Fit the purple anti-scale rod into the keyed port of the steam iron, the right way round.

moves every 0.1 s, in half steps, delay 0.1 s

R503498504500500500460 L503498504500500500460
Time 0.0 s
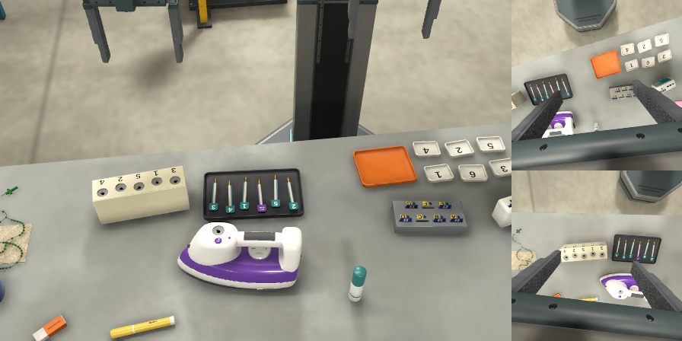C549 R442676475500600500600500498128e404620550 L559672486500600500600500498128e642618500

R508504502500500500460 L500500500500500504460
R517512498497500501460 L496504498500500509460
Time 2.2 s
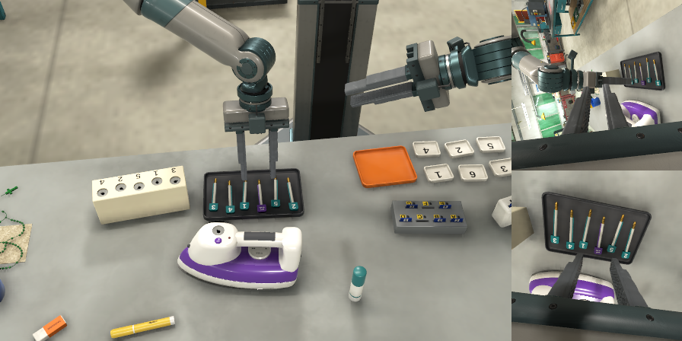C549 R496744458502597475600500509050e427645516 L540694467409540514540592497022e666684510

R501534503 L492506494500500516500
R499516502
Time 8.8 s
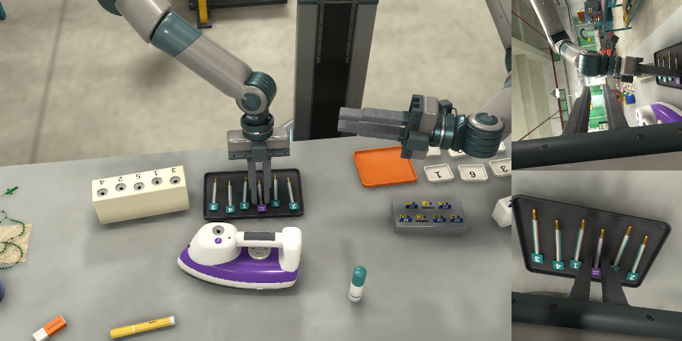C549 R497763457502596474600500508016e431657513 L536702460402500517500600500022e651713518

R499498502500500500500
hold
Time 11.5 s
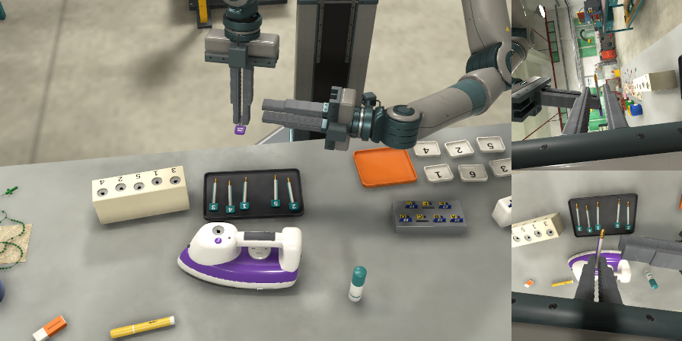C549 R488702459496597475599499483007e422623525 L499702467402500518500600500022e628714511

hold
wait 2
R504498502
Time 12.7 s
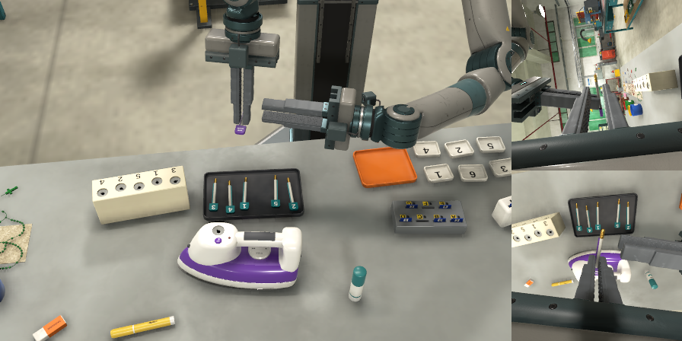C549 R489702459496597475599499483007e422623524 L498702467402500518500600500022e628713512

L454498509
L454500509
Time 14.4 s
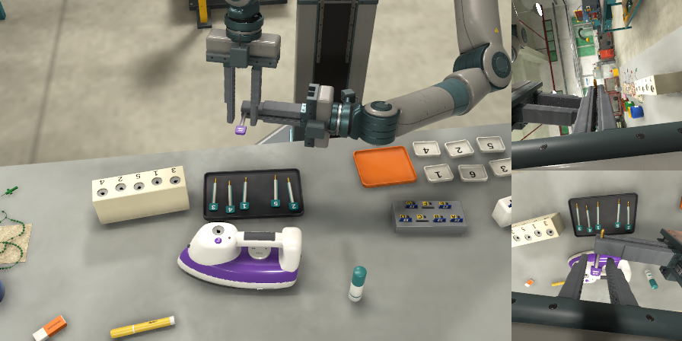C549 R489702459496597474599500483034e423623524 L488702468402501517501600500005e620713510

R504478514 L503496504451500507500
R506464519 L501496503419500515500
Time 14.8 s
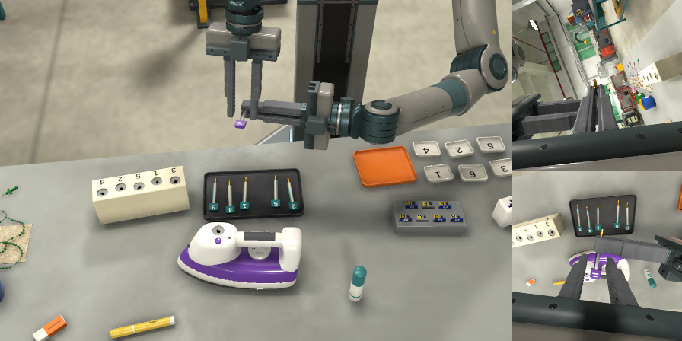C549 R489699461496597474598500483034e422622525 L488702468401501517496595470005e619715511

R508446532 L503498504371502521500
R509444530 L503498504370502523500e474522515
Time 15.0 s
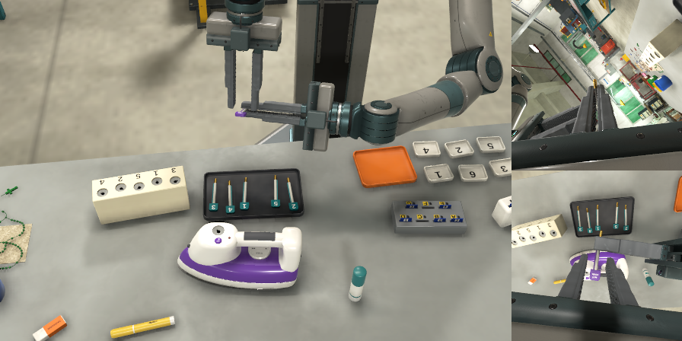C549 R489695463496596474598500483034e422620526 L488702469402501517490578439005e618717513

R509446530 L504498502372500522500
R507454524 L501498503388500519500
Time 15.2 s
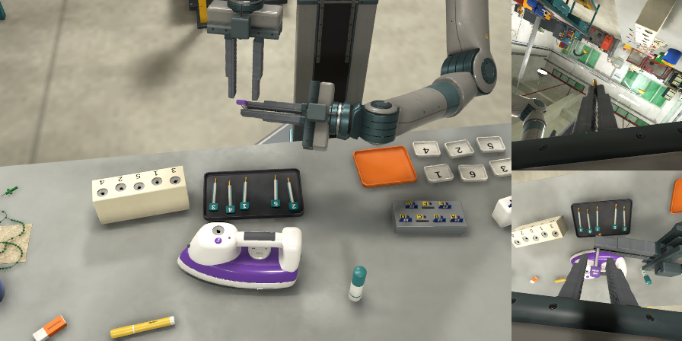C549 R490690465496596474599500483034e421618528 L488702469402501518485550414005e615719514

R506466519501504498500e503480506 L502496501410500515500
R505480512501524494500 L502498501442500510500
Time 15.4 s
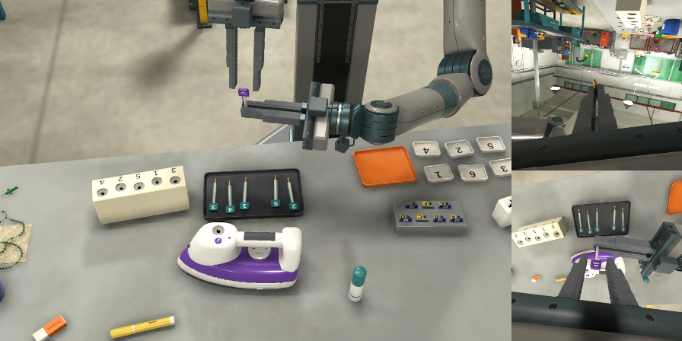C549 R490686467496596474599500483034e421616529 L488702469401501517484519403005e614721516

R503490506499548488500
R503496504497580480500
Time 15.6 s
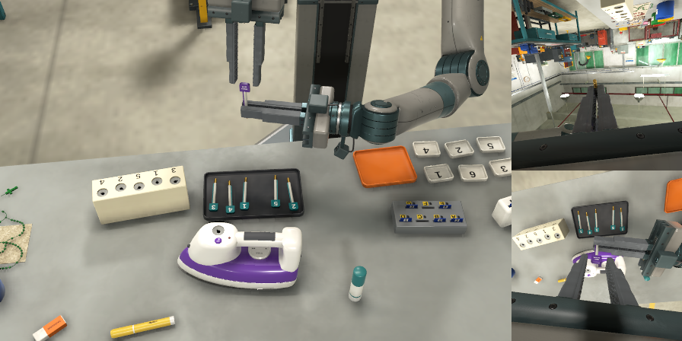C549 R491685468496597475597498476034e421614530 L488702468401501517483502401005e613722516

R503498504495604472500e504494500
R503496504495620468500
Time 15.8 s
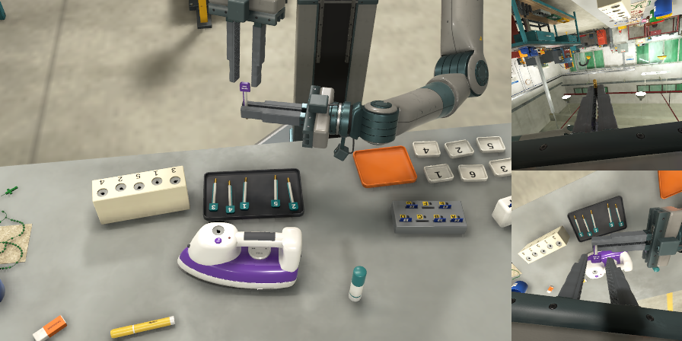C549 R491685468495597475589492455034e422614530 L488702468401501517483500401005e612722517

R503498504493626467500
R503496504494630465500e505494498
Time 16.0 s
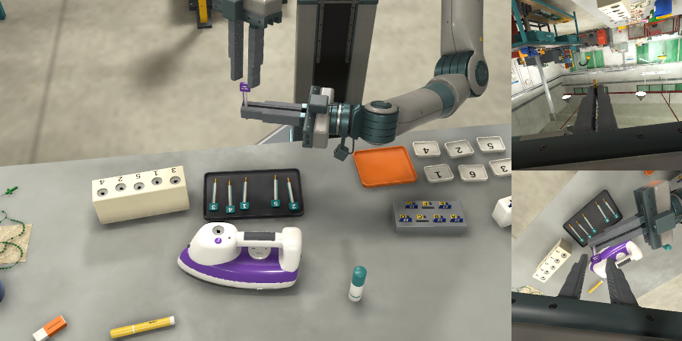C549 R491685468496597475567484427034e422613530 L488702468401501517483500401005e612722517

R504498502495626468500
R504498502496610470500
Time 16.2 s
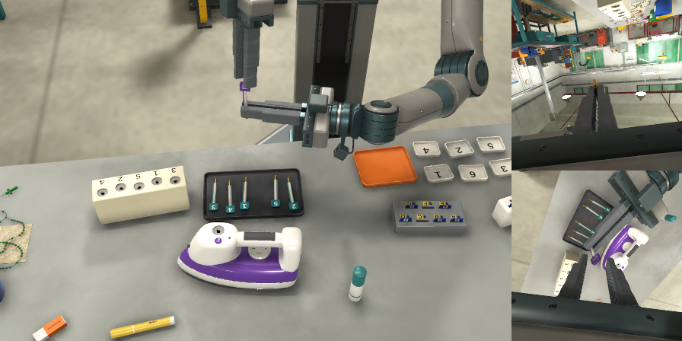C549 R491685468496597475534477409034e422613530 L488702468401501517483500401005e612722517

R504498502496588478500 L503498504
R501500503501556485500
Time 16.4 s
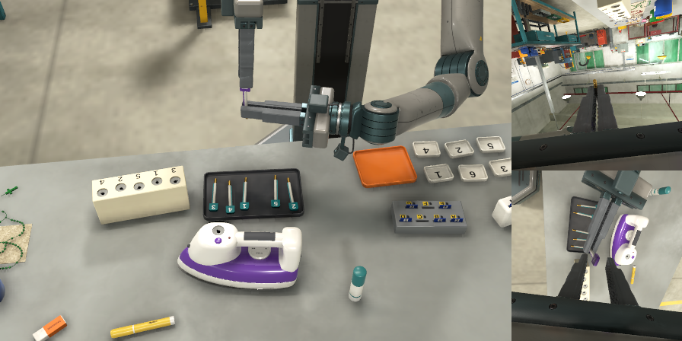C549 R491685468496597475502475403034e422612530 L488702468401501517483500401005e612722517

R501502503509528491500
R501506503519510494500
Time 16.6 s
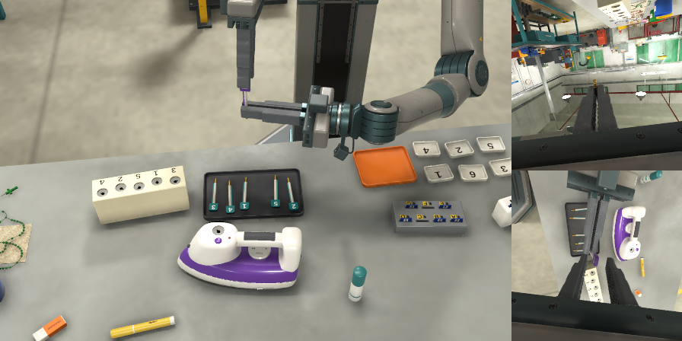C549 R491685468496597476485476404034e422612530 L488702469401501517483500401005e612722517

R504510502525502495500e519508476
R504512502530500496500e523510474
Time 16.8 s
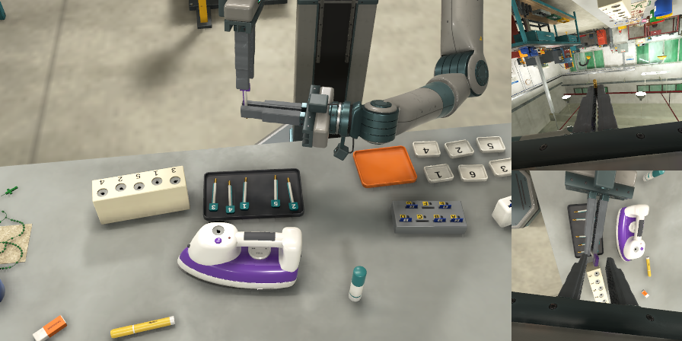C549 R491686468497598481483481403034e422613529 L488702469401501517483500401005e612722517

R504512502530500496500e524512472
R504510502525500495500e519512476
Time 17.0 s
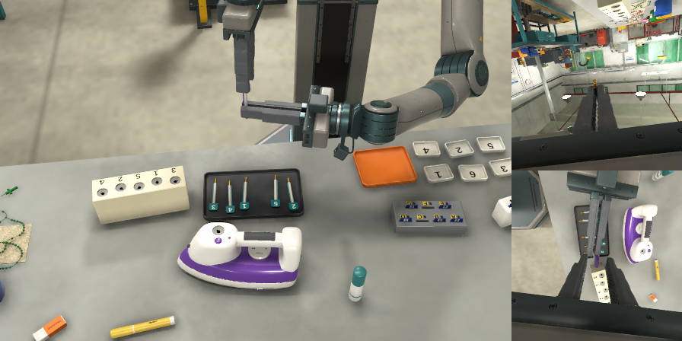C549 R491687468498599490482490402034e424613527 L488702468401501517483500401005e612722517

R503506504517500498500e516512479
hold
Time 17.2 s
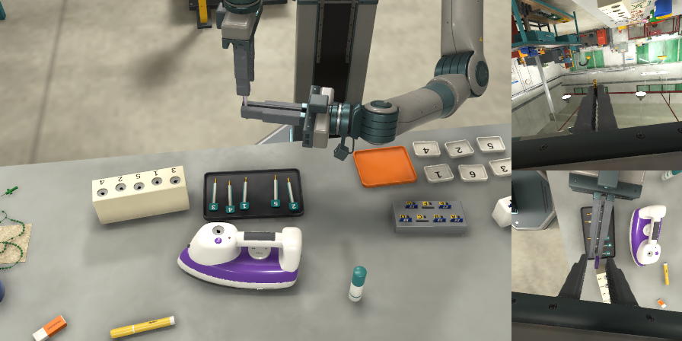C549 R491688468500600498482498402034e426614525 L488702468401501517483500401005e612722517

hold
hold
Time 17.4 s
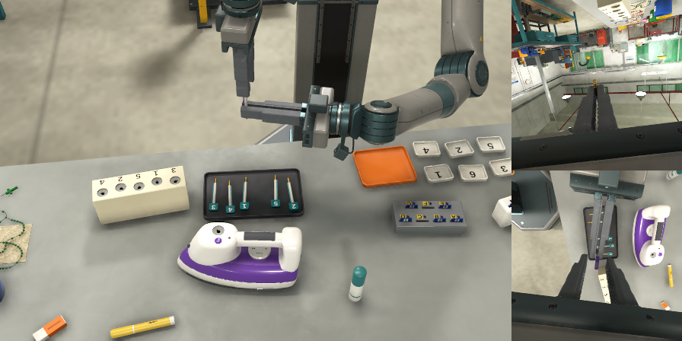C549 R491688468500600500482500402034e427615524 L488702468401501517483500401005e612722517

R504498502500500500500
hold
hold
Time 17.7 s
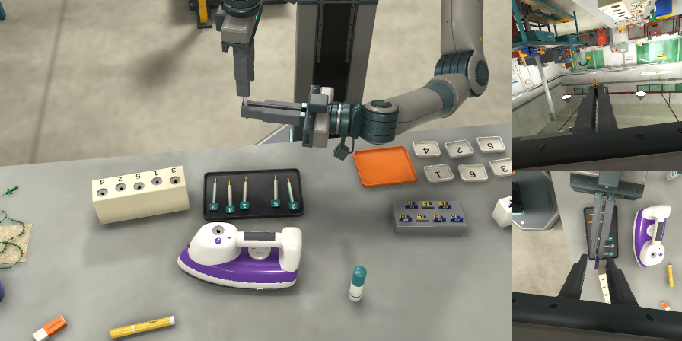C549 R491688468500600500482500402034e427615524 L488702469401501517483500401005e612722517

R501498503500500500466
hold
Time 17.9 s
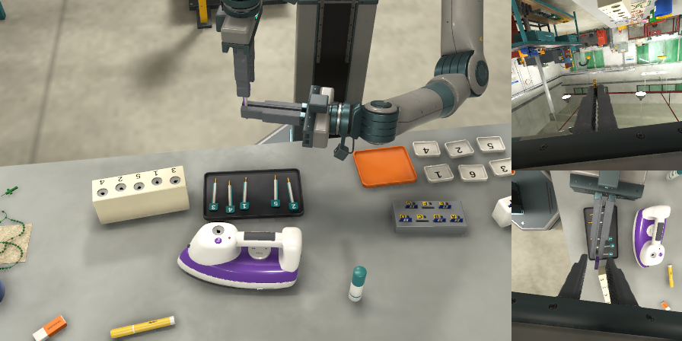C549 R491688468500600500482500402034e427615524 L488702468401501517483500401005e612722517

hold
hold
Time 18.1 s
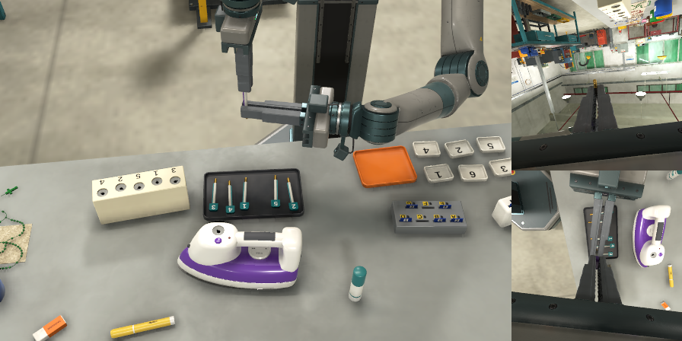C549 R491688468500600500482500402005e427615524 L488702469401501517483500401005e612722517

hold
hold
L504496502500500500519
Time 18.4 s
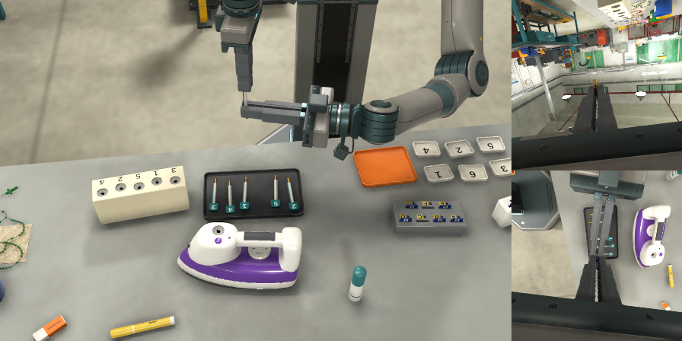C549 R491688468500600500482500402005e427615524 L488702469401501517483500401005e612722517

hold
hold
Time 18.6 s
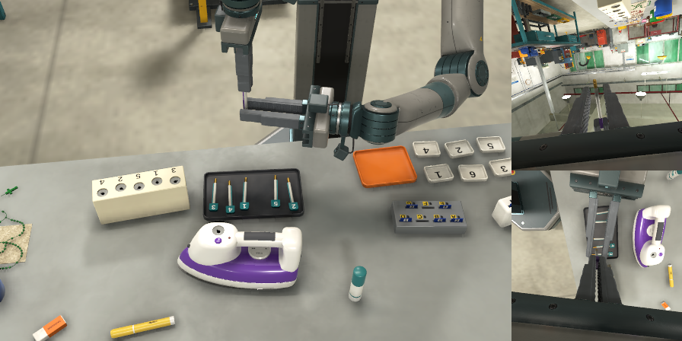C549 R491688468500600500482500402005e427615524 L488702468401501517483500401024e612722517

hold
L508498502
L519498499
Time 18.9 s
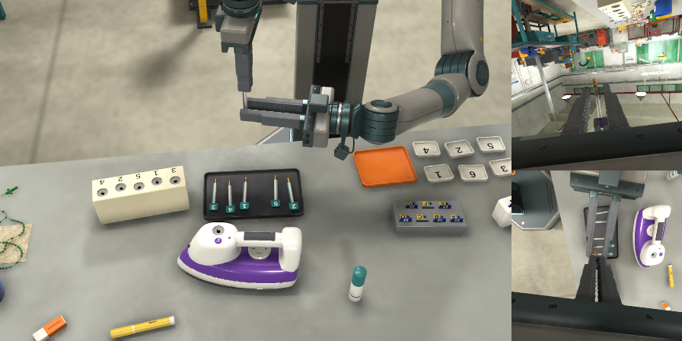C549 R491688468500600500482500402005e427615524 L488702468401501517483500401024e613722517

R502500496500502500500 L539498496
R499502486500506500500 L560496494
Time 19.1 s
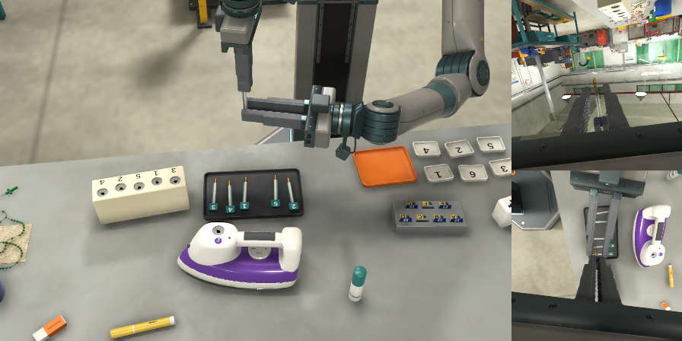C549 R491688468500600500482500402005e427615524 L490702468401501517483500401024e613722517

R494506465500514500500 L583490490e555498500
R486510445500524500500 L598478487e567490498
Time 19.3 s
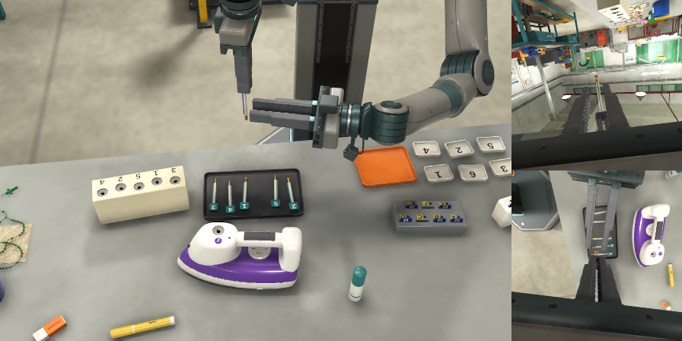C549 R490689467500600500480500402005e427615524 L495702467401501517483500401024e616722517

R480516423500534500500 L599468485e569484494
R476518405499540502500 L591462488
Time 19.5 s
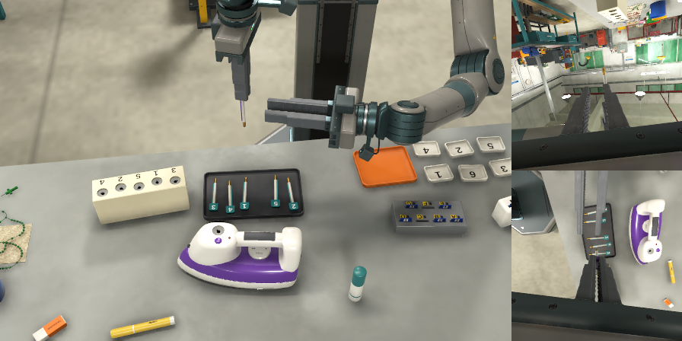C549 R489690462501600501474501404005e428616522 L503701466401502517483500401024e622722517

R473522394499544502500 L571464491
R471522389497546501500 L553470494
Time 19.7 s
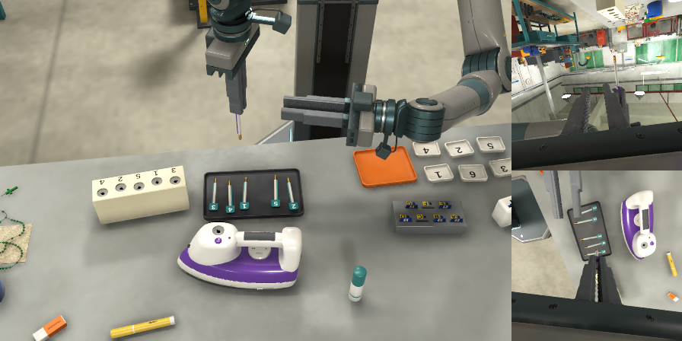C549 R487691454501600501462502407005e431617520 L510698465401502516484501401024e628721517

R470524386497548501500e567528447 L533478497
R469524385497548501500e578528444
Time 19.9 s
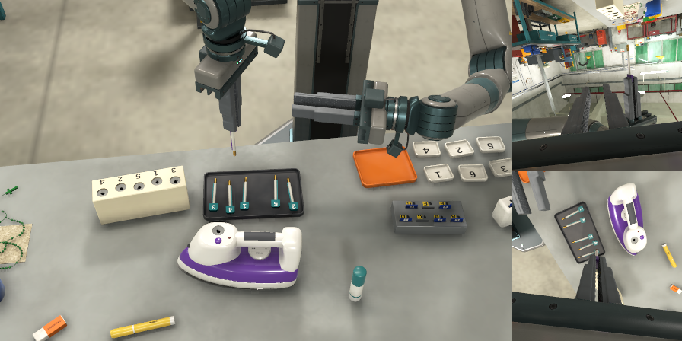C549 R484693444501600502450502413005e435620516 L514695464401501517483500401024e631720517

R469528385496548503500e587538440
R470532386496548503500
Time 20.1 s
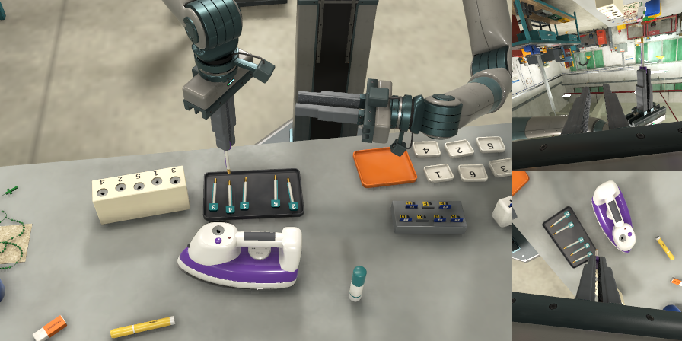C549 R481696435501600502439502421005e441622511 L515694464401501517483500401024e632719516

R474546404496542503500
R482562431497530501500
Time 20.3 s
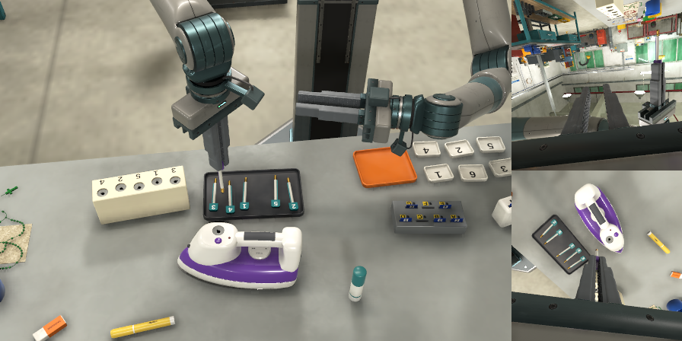C549 R479699425501600502429502430005e448625506 L515694464401501517483500401024e632719516

R489566462496516503500
R494556486
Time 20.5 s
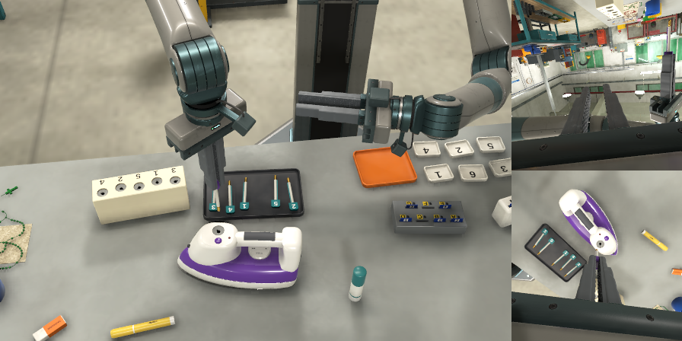C549 R477704419501600501423502436005e454630502 L516695464401501517483500401024e632719517

R499536497497502501500
hold
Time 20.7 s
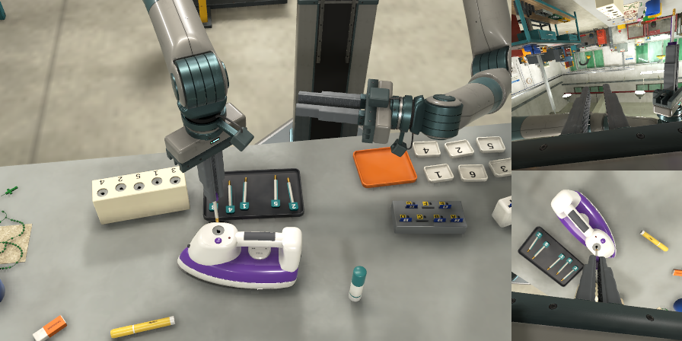C549 R477709418500600501422500437005e456634501 L515694464401501517483500401024e632719517

hold
hold
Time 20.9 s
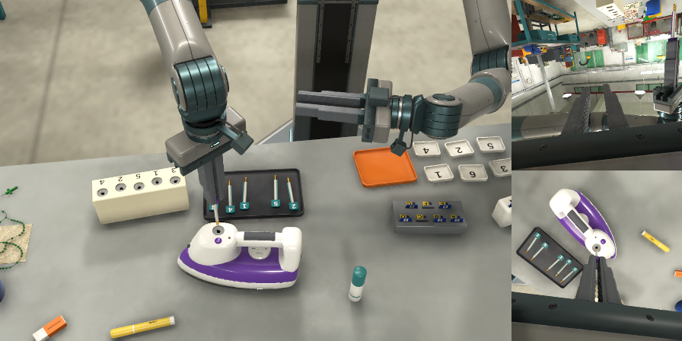C549 R477710418500600500422500438005e456635501 L515694464401501517483500401024e632719517

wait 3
R500498504
hold
hold
R502500505
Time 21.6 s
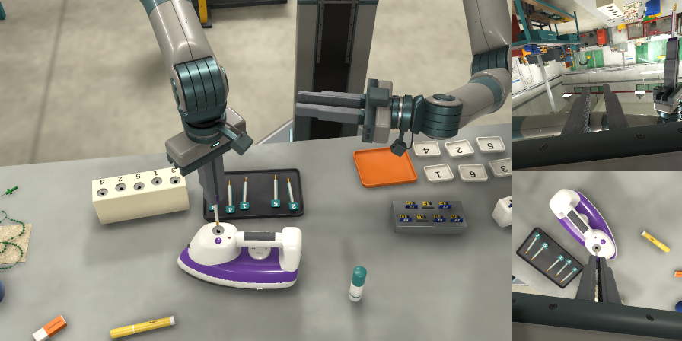C549 R477711418500600500422501438005e456635501 L515694464401501517483500401024e632719517

R502504505
R502510505502502501500
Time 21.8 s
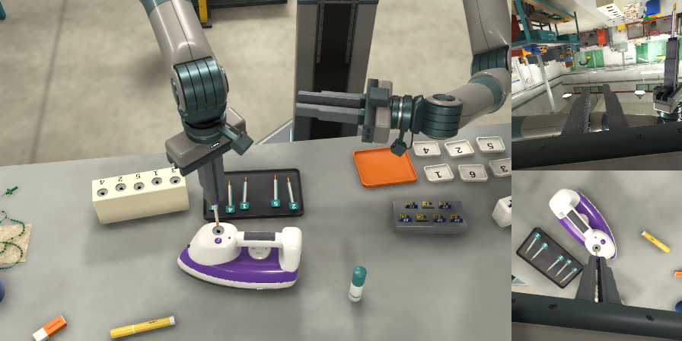C549 R477711418500600500422501438005e456635501 L515694464401501517483500401024e632719517

R502512505
R502512505501502503500
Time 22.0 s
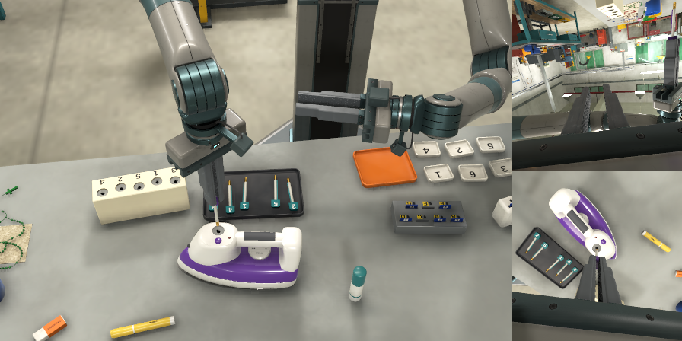C549 R477712418500600501422501438005e455635501 L515694464401501517483500401024e632719517

R502512505
R502512505
